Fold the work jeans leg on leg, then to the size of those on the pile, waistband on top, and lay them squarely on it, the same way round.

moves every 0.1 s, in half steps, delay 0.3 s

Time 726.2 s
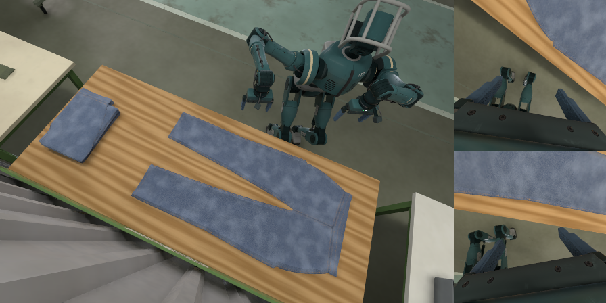C567 R550725409500600499400500499110e547686483 L655708390500600500400500498110e718686413

hold
B501499498
B503495494
B505489489
B508483483
B511478477
B513474472
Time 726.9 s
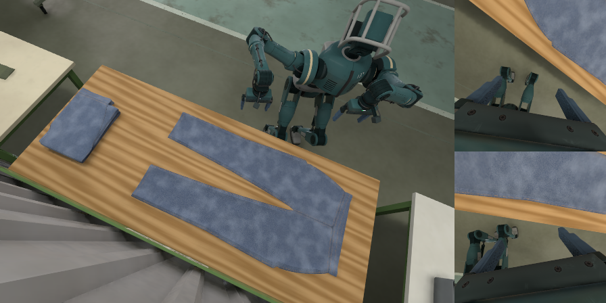C567 R548725410500600499400500501110e547686483 L653708389500600500400500499110e717686412

B515471468
B516467465
B517465462
B518463460
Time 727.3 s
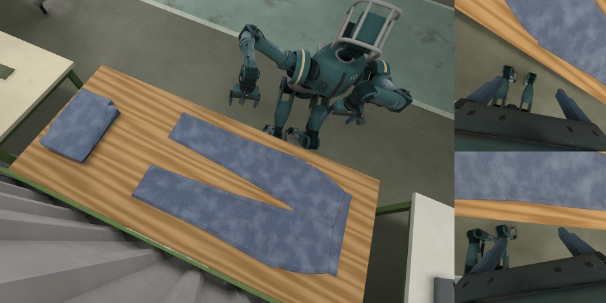C567 R532725415500600499400500508110e537686487 L636708386500600500400500507110e703686405

B518463459
B518462460
B518463461
B517465463
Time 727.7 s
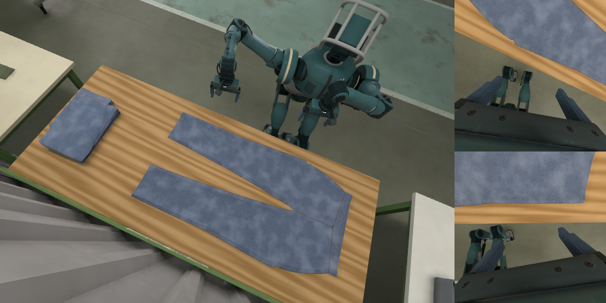C567 R509725424500600499402500519110e523687495 L608708384500600500402500518110e678686396

B516468465
B514472469
B512476473
B510480478
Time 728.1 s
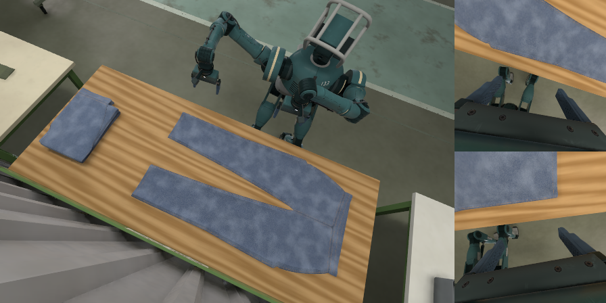C567 R486725436500600499405500530110e508687506 L581708385500600501404500529110e650686388

B508484483
B505490489
B503495495
hold
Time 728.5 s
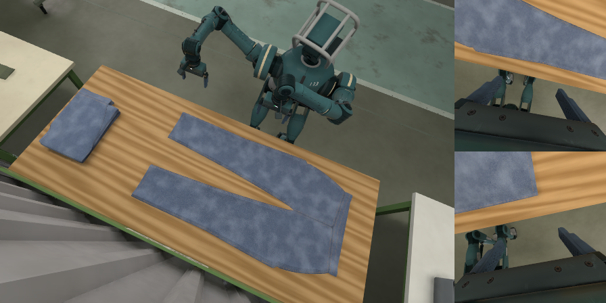C567 R473725446500600499407500538110e499687514 L563708387500600500407500537110e631686385

hold
hold
hold
hold
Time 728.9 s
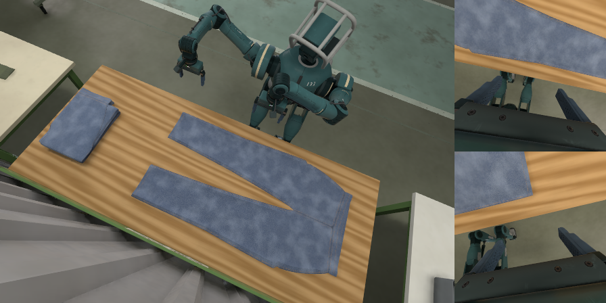C567 R470725447500600499408500539110e497686516 L559708388500600500407500538110e626686385

R497496495498500501500 L512498491498500501500e515490496
R495490487496500501500 L524494481e533482491
R493484481497502503500 L535492474496500501500e543478489
R491482480495502503500 L538492471496500501500e549476489
R488482478493502504500 L543490468496500501500e556472492
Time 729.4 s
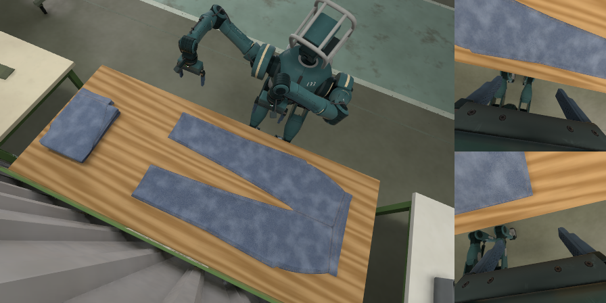C567 R470725447500600499408500539110e497686516 L560708387500600500407500538110e627685384

R488480476493502504500 L549486465497500503500e561468496
R487478473493502504500 L554486461495500503500e566466499
R484474471493502504500 L559486458494500502500e569466503
R484472469491502504500 L563484455494500502500e570468506
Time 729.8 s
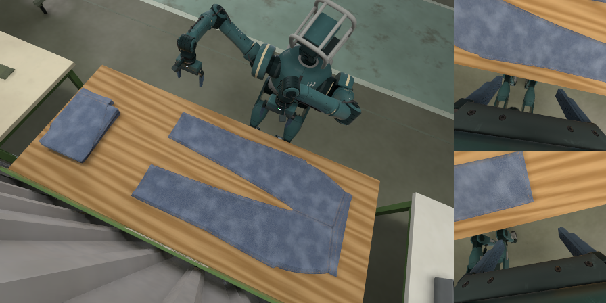C567 R468721443498600495408500540110e497684513 L568706381499600497407500538110e637680382

R483472467491502504500 L564484452494500502500e569478505
R483472465491504504500 L567484449492500502500e565492497
R482470463491504504500 L571482446492500502500e564502493
R482468463489502505500 L575480445492500502500e565504497
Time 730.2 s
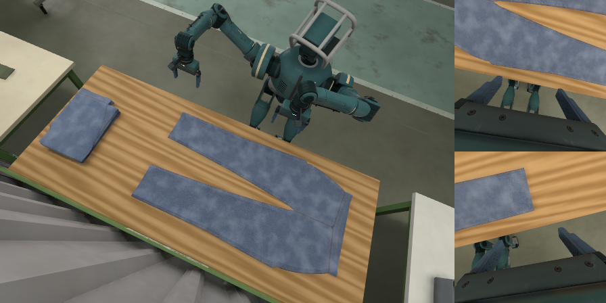C567 R465716437495599490409500541110e497680509 L581703372497600493407500538110e652673382

R480468462489502507500 L575482445492500502500e567494509
R480468462489504507500 L577482445492500502500e565496510
R480468462489504505500 L577480445493500504500e559504505
R482466461489502505500 L577480445492500502500
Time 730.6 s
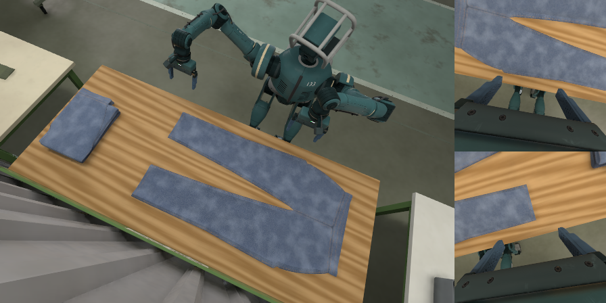C567 R461709429492598483410500543110e498676503 L596699361495599488408500538110e667672382

R480466462489502507500 L574480443490500503500
R480468462489504507500 L573482446492498502500
R482470463489504505500 L573482448492498502500
R483470465491502504500 L569482449492500502500
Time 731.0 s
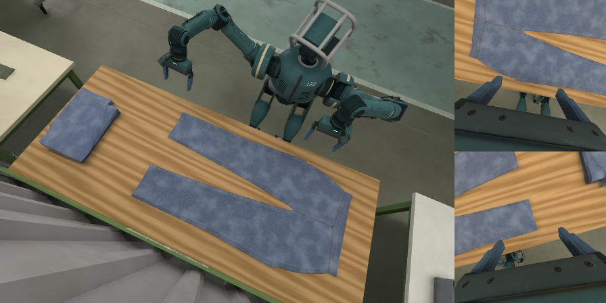C567 R457702421487596476411500545110e499673496 L612695349492598482408500538110e680673383

R481470468491502504500 L566482452492500502500e533508508
R484472469491502504500 L562484453492500502500e527504509
R484474471491502504500 L559484456494500502500
R485476473493502506500 L555486459494500502500
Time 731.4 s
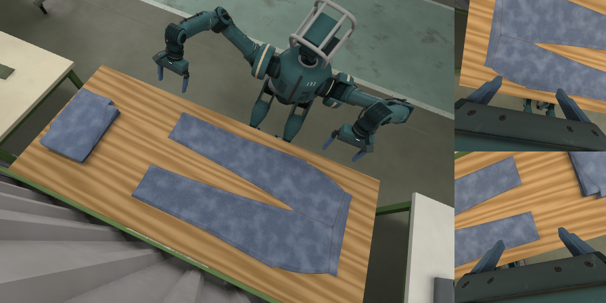C567 R453695413483594469412500547110e500671489 L628691338490597477407500538110e688676384

R487478473493502506500 L550488462495500503500
R490480476493502504500 L545490467494500502500
R491482480494502502500e498506478 L540490471496500501500
R491484482495502503500 L535490474496498501500
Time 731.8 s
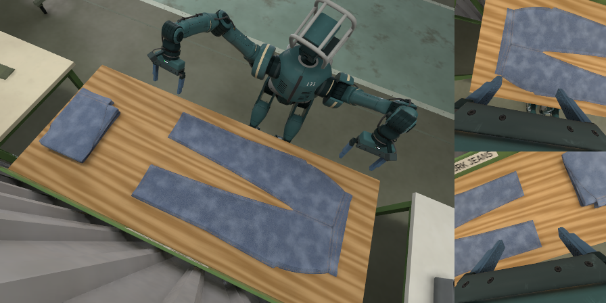C567 R449690407480591464413500549110e501670482 L641688329489595472408500538110e693677385

R490488486 L529492478496498501500
R496492493 L517496487
hold
hold
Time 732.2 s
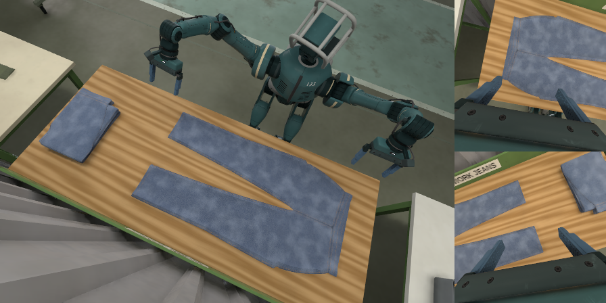C567 R447686402477589460413500550110e501670477 L650686322487594470407500538110e695678385

hold
hold
R499498502
R494496508498502501500
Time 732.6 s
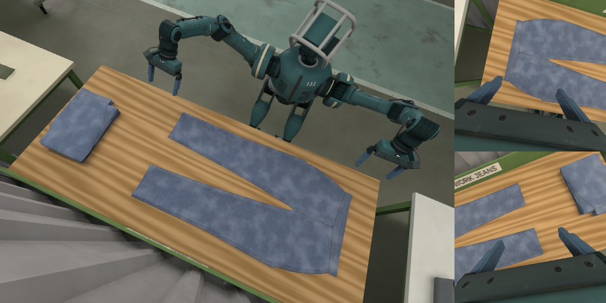C567 R447685401477589460413500550110e502670475 L652685321487594468407500538110e696679385

R491494515498504501500
R488494526498504501500
R484492535497506503500
R480490542497508503500
R478490549497508503500
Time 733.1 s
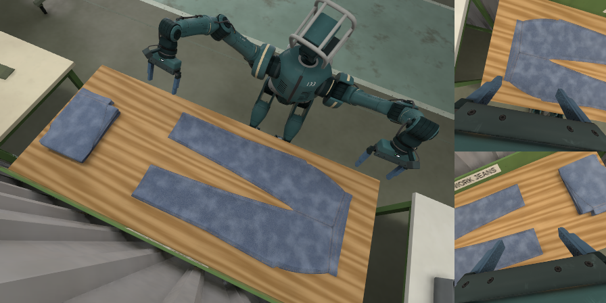C567 R446684402476588459414500551110e502670476 L652685321487594468407500537110e696679385

R475494556497508503500
R473496563495510503500
R472498567494510502500
R473500569494510502500
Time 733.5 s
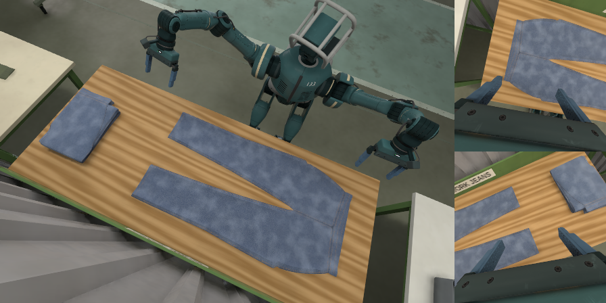C567 R442682411472587459417500556110e500670484 L652685321487594468407500538110e696679385

R475506569494510502500e497518559
R477514568492510502500e496524563
R478520566492508500500e493532562
R480526559492506500500
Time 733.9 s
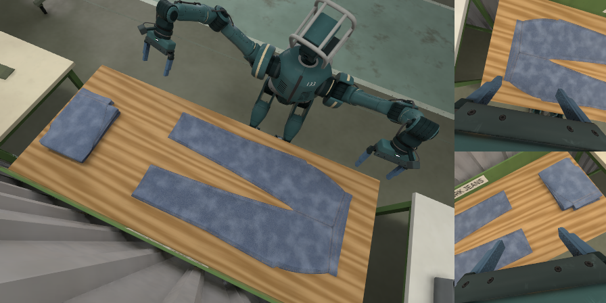C567 R436682425467584457421501561110e499674496 L652685321487594468407500538110e696679385

R484532550492506500500
R488536540490504501500
R493538529490500501500
R498540515490498501500
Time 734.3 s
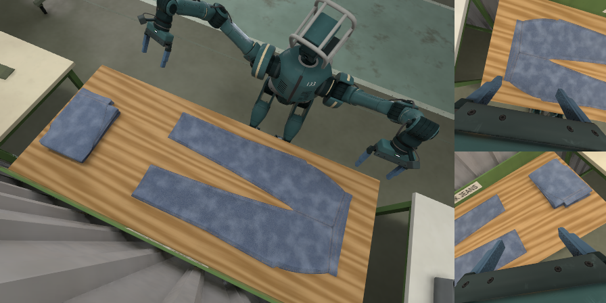C567 R431685439464581454425504566110e497680509 L652685321487594468407500538110e696679385

R502536499488498501500
R505530486484500502500
R498518478478510502500
R485502473468526498500
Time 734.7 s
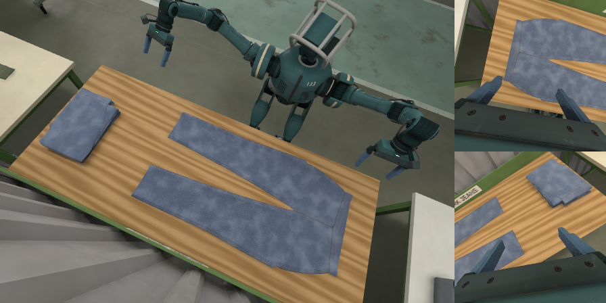C567 R429693446463577448426509566110e494693518 L652685321487594468407500538110e696679385

R473488470457540493500e486550493
R468486465453542487500e483552482
R468512448460530482500e474554463
R475558422478512479500e473558443
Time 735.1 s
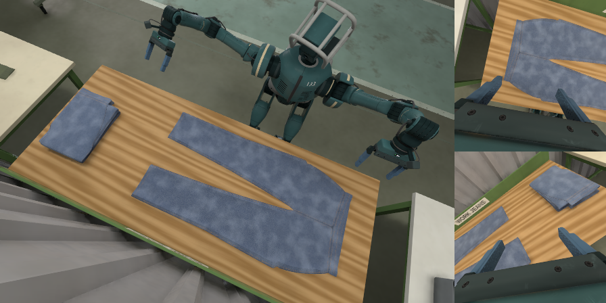C567 R427697441455565438435523572110e490709520 L652685321487594468407500538110e696679385

R491596393494490479500e472552425 Le500500500
R509614378509476481500e474544416
R530600370515470488500e481530412
R547588370519468493500e486516408
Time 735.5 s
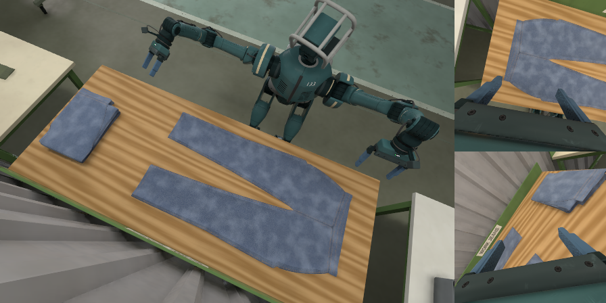C567 R422701431451555433452547574110e486718512 L652685321487594468407500538110e696679385

R556566374518468499500e492508407
R562550380518468504500e497498410
R564536388518470506500e502484413
R564520398517472510500e507476417 Le500498500
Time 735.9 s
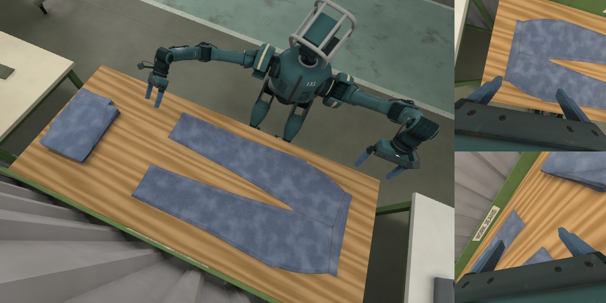C567 R429724400474567431440545567110e481725488 L652685321487594468407500537110e696679385

R561508410516472514500e511472425 Le500498500
R558502421517474516500e517472431
R553494432515478517500e517466438
R547488442513482517500e518466450
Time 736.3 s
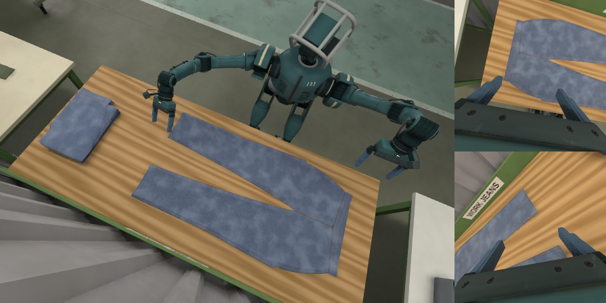C567 R440731379484574435426535558110e482722474 L652685321487594468407500537110e696679385

R541484452510484516500e517466456
R533484460510486516500e519470462
R528482466510488516500e520470466
R522482474508492514500e517474471
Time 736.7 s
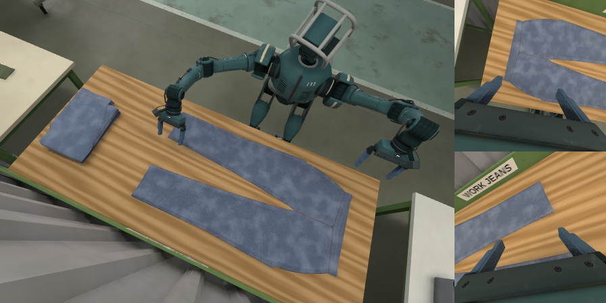C567 R453729362484580442413517546110e487714458 L652685321487594468407500538110e696678385

R518484481505494511500e512480476
R513488486504494509500e511486485
R508490490503496505500e509488487
R505496495
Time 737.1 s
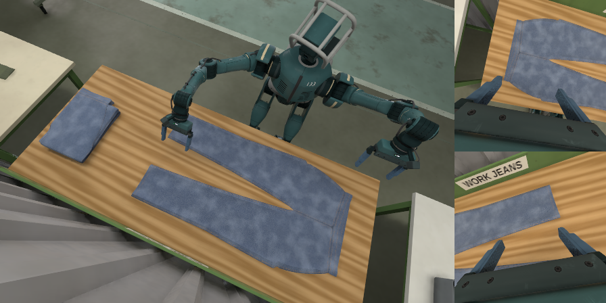C567 R458726356481582445409505540110e490709453 L652685321487594468407500537110e696679385

hold
hold
hold
hold
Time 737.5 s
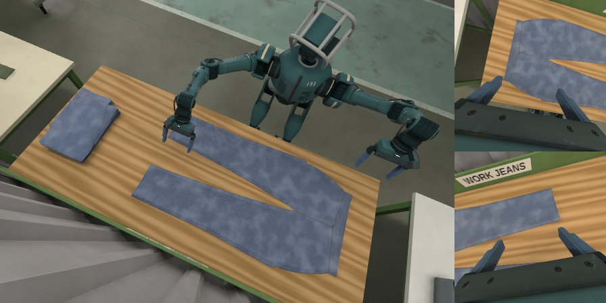C567 R460724354479582447407500538110e492707450 L652685321487594468407500538110e696678385

L496500499501500502500
L487502499500500508500
L475502498502498516500
L464504497504496522500
L450502497504494530500
L440500499508492537500e503510495
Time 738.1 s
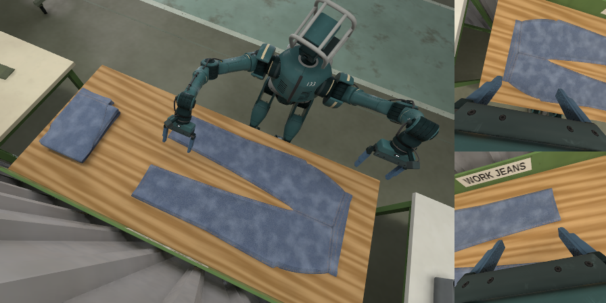C567 R460724354479582447407500538110e492707450 L651685321485594468407498537110e696679385

L430494502512492544500e502510493
L421486506516490552500e502516491
L416480510522486558500e505522488
L414468512531484564500e503524487
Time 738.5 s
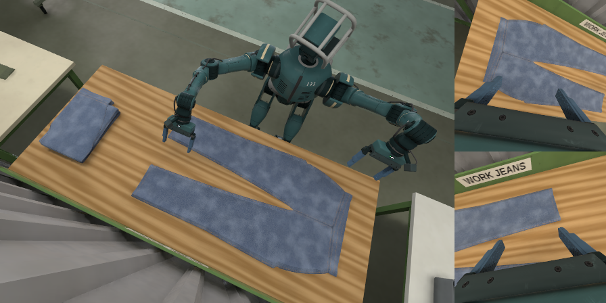C567 R460724354479582447407500538110e492707450 L641686320467590471408477533110e696681383

L417454515539484570500e505526486
L422440518549482576500e507530486
L432424518560482579500e509532487
L445410512571484581500
